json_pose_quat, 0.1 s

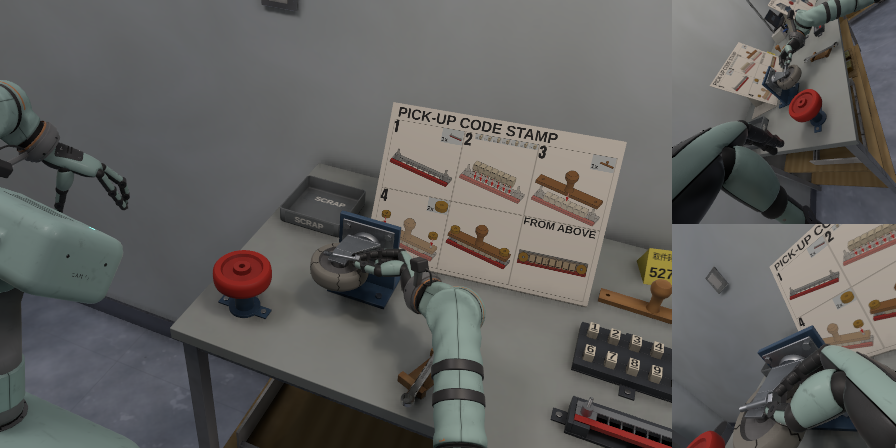R 638 -206 976, -9 98 -17, 99 7 -13, 2, tips 13 29 104, 14 50 105, 6 37 53. L 480 200 1056, -1 0 -100, -64 76 0, 81, tips 13 10 103, 18 -89 104, 3 -90 105. Base. Camera -156 -493 1682, 74 31 -60, 41 -91 3
{"right": {"position": [0.638, -0.206, 0.976], "rotation": [0.504, -0.551, -0.529, -0.404], "gripper": 0.002, "thumb": [0.013, 0.029, 0.104], "index": [0.014, 0.050, 0.105], "middle": [0.006, 0.037, 0.053]}, "left": {"position": [0.480, 0.200, 1.056], "rotation": [0.003, 0.343, -0.939, -0.001], "gripper": 0.081, "thumb": [0.013, 0.010, 0.103], "index": [0.018, -0.089, 0.104], "middle": [0.003, -0.090, 0.105]}, "base": [0.000, 0.000, 0.000]}

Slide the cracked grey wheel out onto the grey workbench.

{"right": {"position": [0.639, -0.205, 0.984], "rotation": [0.477, -0.569, -0.551, -0.380], "gripper": 0.000, "thumb": [0.015, 0.039, 0.101], "index": [0.015, 0.041, 0.102]}}
